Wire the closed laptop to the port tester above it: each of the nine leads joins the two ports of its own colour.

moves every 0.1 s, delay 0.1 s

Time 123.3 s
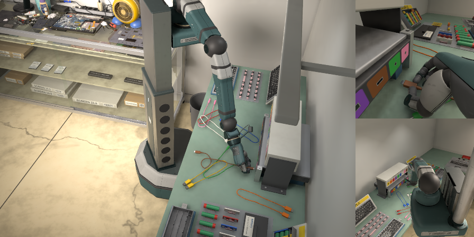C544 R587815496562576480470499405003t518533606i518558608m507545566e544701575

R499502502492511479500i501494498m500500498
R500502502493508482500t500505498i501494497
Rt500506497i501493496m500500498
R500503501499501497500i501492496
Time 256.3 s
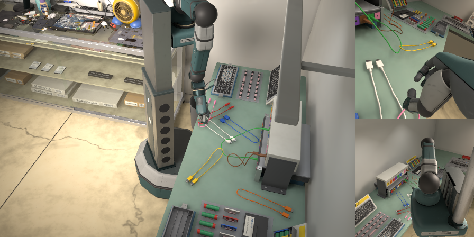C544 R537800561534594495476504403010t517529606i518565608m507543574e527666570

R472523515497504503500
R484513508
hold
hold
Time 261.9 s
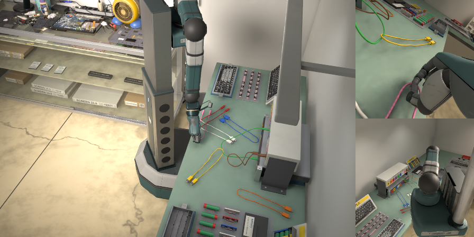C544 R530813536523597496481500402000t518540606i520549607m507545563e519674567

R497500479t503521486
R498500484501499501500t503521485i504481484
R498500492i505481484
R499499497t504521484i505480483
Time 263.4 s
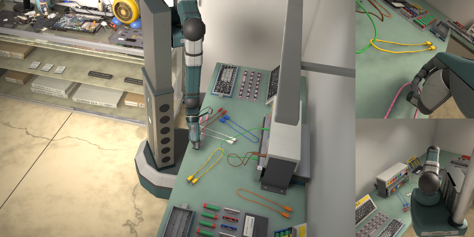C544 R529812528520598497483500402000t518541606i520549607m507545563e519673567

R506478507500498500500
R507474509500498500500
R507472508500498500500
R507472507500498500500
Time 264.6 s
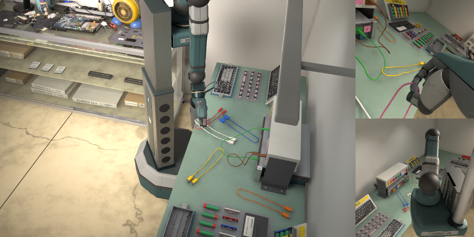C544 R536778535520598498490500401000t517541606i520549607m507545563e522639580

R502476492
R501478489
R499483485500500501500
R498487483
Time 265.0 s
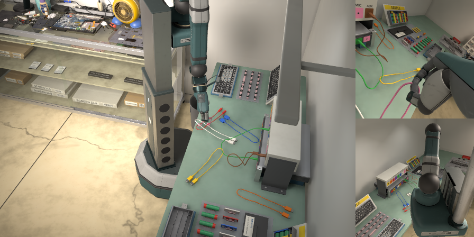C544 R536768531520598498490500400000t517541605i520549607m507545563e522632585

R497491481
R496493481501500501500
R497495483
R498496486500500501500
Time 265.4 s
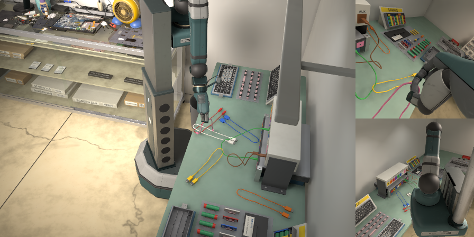C544 R535765523518598499490500400000t517541605i520549607m507545563e520632585

R498498492
hold
hold
hold
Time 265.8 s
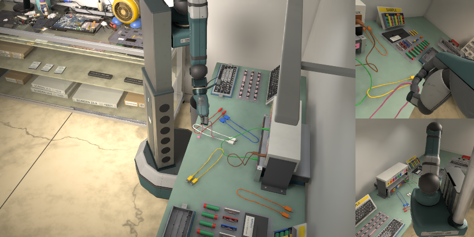C544 R535764521518598498490500400000t517541605i520549607m507545563e520632585

hold
R497505496
R494511491500501500500
R491516485500501501500
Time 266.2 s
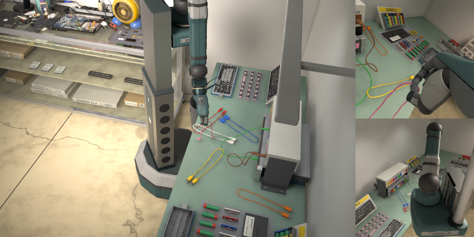C544 R534766520517598498490500401000t517541605i520549607m507545563e520634583

R488520482500501501500
R487521482500502501500
R488522482
R488522482499501501500
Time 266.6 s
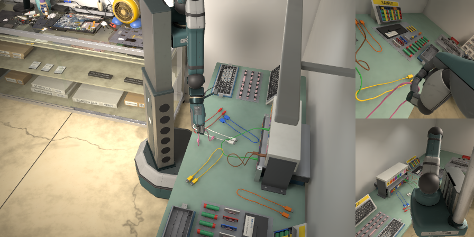C544 R530774512516599498488500401000t517541605i520549607m507545563e517643577

R488523482499501501500
R488523483500501501500
R489524484500501501500
R489524485
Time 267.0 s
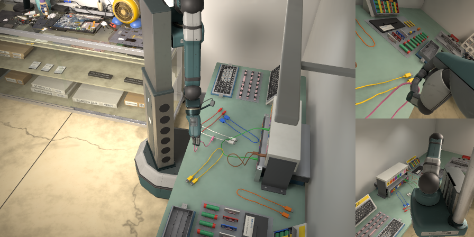C544 R525784504515599498486500401000t517541605i520549607m507545563e515654572

R490525485500501501500
R490525485
R490524485499501501500
R490524486
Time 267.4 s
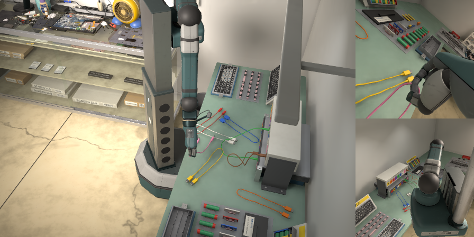C544 R521795498513599498485500401000t517541605i520549607m507545563e513666568

R491522486500501500500
R492522487500502500500
R492521487
R493520487
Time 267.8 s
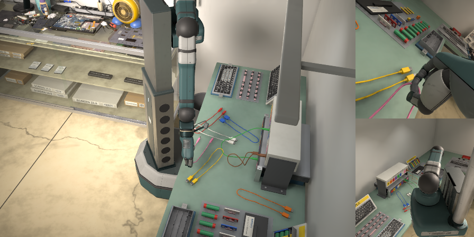C544 R517805492513599498483500401000t517541605i520549607m507545563e511678567

R493519488499501500500
R494516491
R496513494500501500500
R497509495
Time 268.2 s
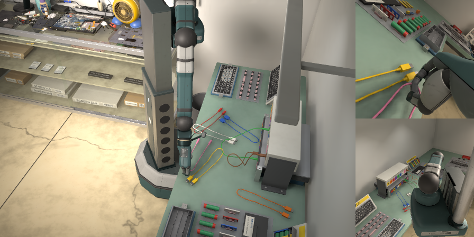C544 R515812487513599498482500402000t517541605i520549607m507545563e510688566

R498507497
R499504498t503519487i504482486m500501499
Rt502515490i503485489m500501498
Rt502513492i503488491
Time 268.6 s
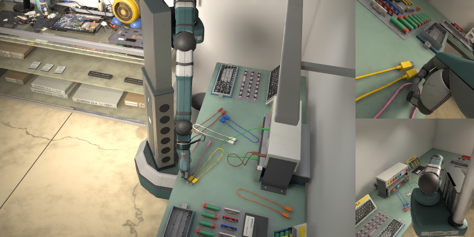C544 R514815486513599498482500402000t517541606i520549607m507545562e510691567

hold
Ri503487491m500500501
Rt502514491
Rt502512493i502489492m500500502
Rt501503497i500500497m500499505
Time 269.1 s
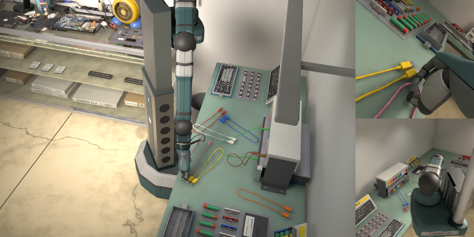C544 R514815486513599498482500402000t517540606i520549607m507546562e510691567

Rt500491500i498512500m499498509
Rt500487502i498516501m499498509
Rt501486504i498516502
Rt500493501i499508501
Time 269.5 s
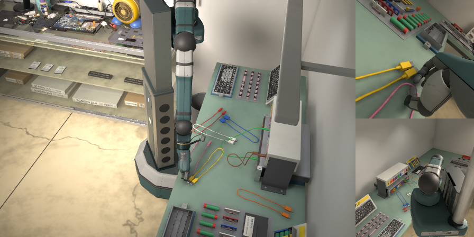C544 R514815486513599498482500402012t518528608i518566608m506543573e510691567

Rt500498499i500502500m500501502
Rt500501499i500499500
Rm500500501
hold
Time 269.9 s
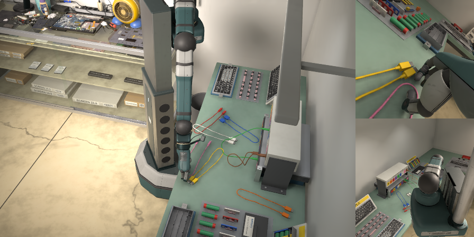C544 R514815486513599498482500402012t518527607i518566608m506544574e510691567

hold
hold
R501495502t500499500
R502489505
R503479511
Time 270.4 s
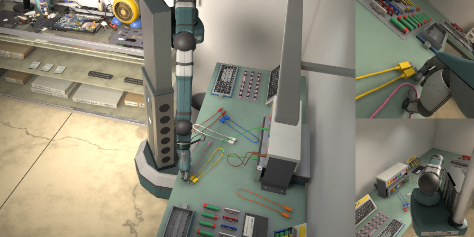C544 R515813487513599498482500402012t518527607i518566608m506543574e510688566

R506472519500499500500
R512475532500497501500
R517485544500495502500
R521494552501493502500
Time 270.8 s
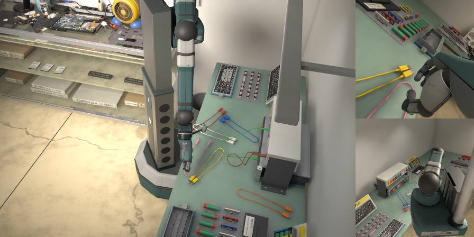C544 R519803500512599497486499401013t518527607i518566608m506543574e512672567

R523500556501493502500
R523502557501492502500
R524502557501491502500
R524502556501491502500
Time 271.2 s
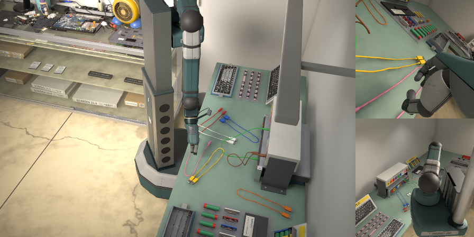C544 R526803521509600499496499400013t518527607i518566608m506543574e519665569

R524502556500490502500
R525502557500489502500
R525502557501489502500
R524503556501488502500
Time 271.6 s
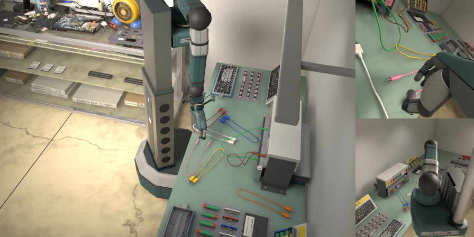C544 R537804548506600500513499401013t518527607i518566608m506543574e528664571

R524503556500487502500
R525502557500486502500
R525502557500485502500
R525502557500483502500
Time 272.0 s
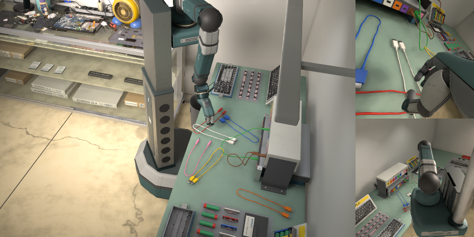C544 R545805569503600500530499405013t518527607i518566608m506543574e541668574

R524502556500482502500
R521502548500484501500
R516502537500487500500
R510501521500492500500
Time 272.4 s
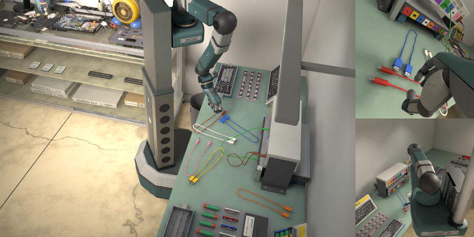C544 R553805591500600500552500415013t518527607i518566608m506543574e557674580

R504500508
hold
hold
hold
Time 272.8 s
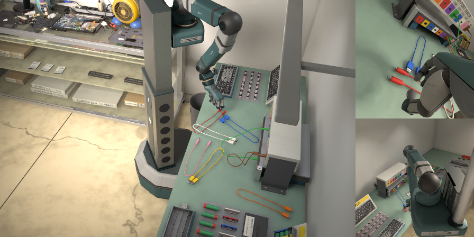C544 R555805594500600500556500417013t518527607i518566608m506543574e559675582

hold
R501500499
hold
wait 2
R508509502502503497500t500502499i500498499
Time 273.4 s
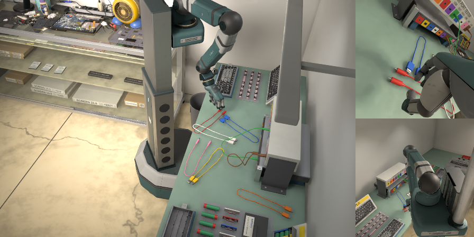C544 R555805594500600500556500417013t518527607i518566608m506543574e559674582

R515517504504505494500t500509497i501492497m500500498
R514519505503504494500t500504499i501497499m500501500
R508517503502503496500t501509497i502492497m500500498
R503514501t500499501i500499501m500500501
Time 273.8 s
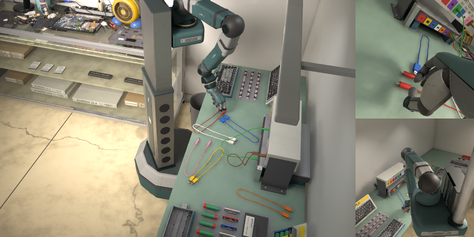C544 R560812596507600504552500415005t518533605i518561606m506544573e563682584

R500510500t500504499i500495499m500500498
R500506501t499495502i498507504m500500502
Rt500496502i498509505
Rt500495502i498511505
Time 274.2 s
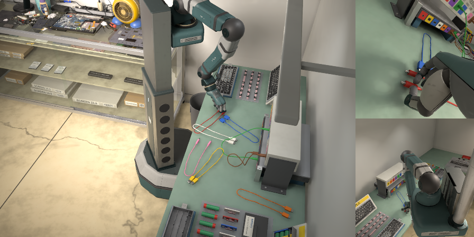C544 R560814596509600504551499414002t517533605i519557604m506543573e563684584

Rt500498501i498511506
Ri498510506
Ri498509505
hold
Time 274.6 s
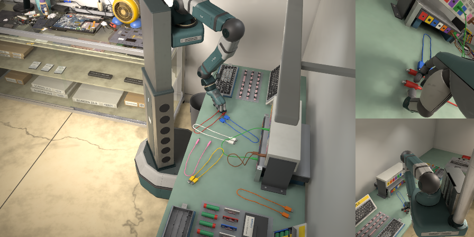C544 R560814596509600503551498414007t518530607i518562607m506543574e563685584

Rt500505500i499499502
Ri500497501
Ri501493499
Rt500503499i501493499
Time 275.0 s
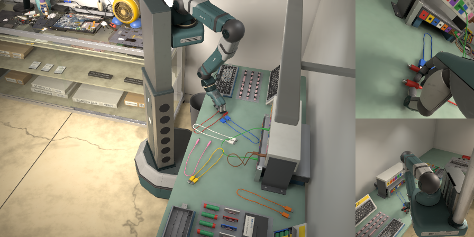C544 R560815596508600504551499414003t518534607i518561609m506543574e563685584

Rt500497499i500499499
Rt500500498i500498498m500500499
Rt501503497i501496497m500500497
Rt501505498i501494497
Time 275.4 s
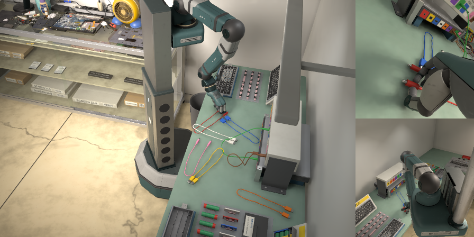C544 R560815596508600504551500414002t518533606i518558608m506543574e563685584

Rm500500497
Rt500505499i501494498m500500497
Rt500506498m500500497
Rm500500497
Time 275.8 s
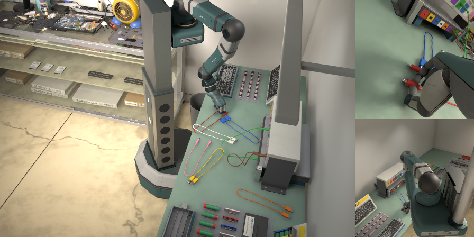C544 R560815596508600504551500414001t518534606i519556607m506543570e563685584

Rt500507497i501494497m500500497
R500500500500501499500m500500497
R500500503502505497500
R499501505503509494500m500500497
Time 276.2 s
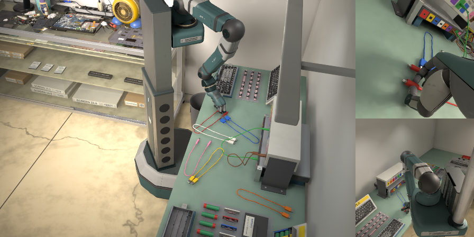C544 R560815596509599505550500413000t518535606i519556608m506543566e563685584

R499501506504512491500
R500500505504515489500
R500500505504515488500m500501499
R499501504504515487500
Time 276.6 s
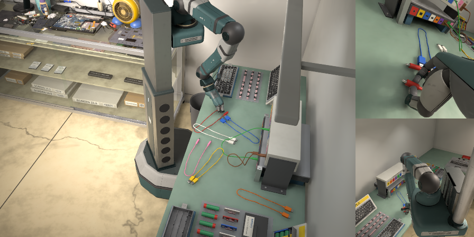C544 R561815598524597508533500405000t517535606i519556608m506544563e563690584

R499501503503515486500
R499501502502514486500
R499501502502511488500
R499501502501508491500
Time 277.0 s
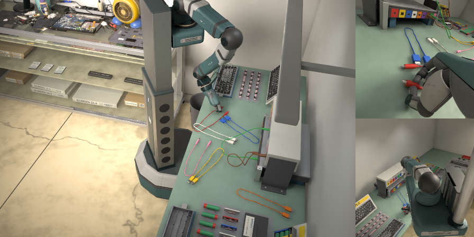C544 R561815600544590505512500401001t517535606i519557607m506544563e562698585

hold
hold
R500501500500500500500
hold
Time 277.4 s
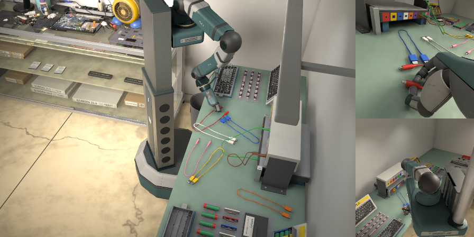C544 R561815600550587503507500400001t517535606i519556607m506544563e562700585

R500500501t502508496i502492496
R500497501t502510495i502491495m500501500
R500491500
R500480500
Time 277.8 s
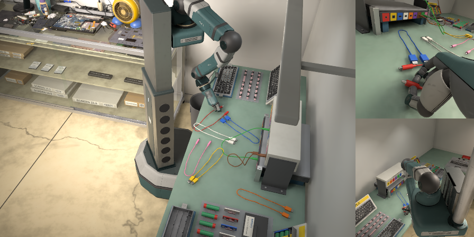C544 R561814600550587503507500400000t518535606i519556607m506545563e562698585

R504473496501501500500i501491495
R514472484506503500500
R524476473510505501500
R529483466513506502500
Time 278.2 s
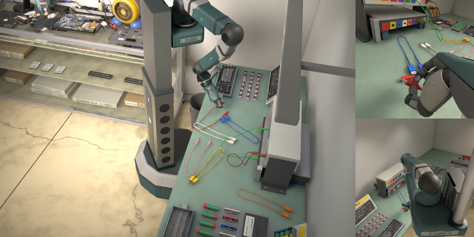C544 R565803596550587507504506400000t518535606i519556607m506545563e563679584

R532488463514507502500
R533490461514508502500
R533490461514509503500
R532490461514509503500
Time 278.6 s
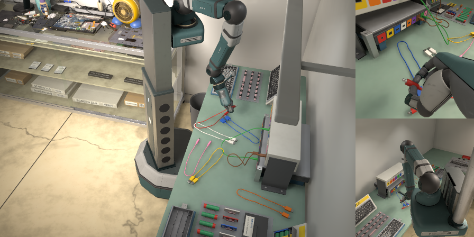C544 R581798578549585520491528404000t518535606i519556607m506545563e562659588

R531491462513509504500
R531494464512508504500
R529498468510507504500
R523506477507505503500
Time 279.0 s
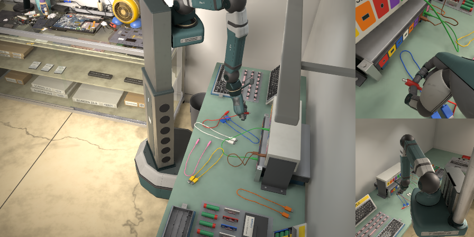C544 R593795565547583528479542412000t518535606i519556607m506545563e562654590

R515513487
R510515494501500501500
R507512497500499500500
R503506499
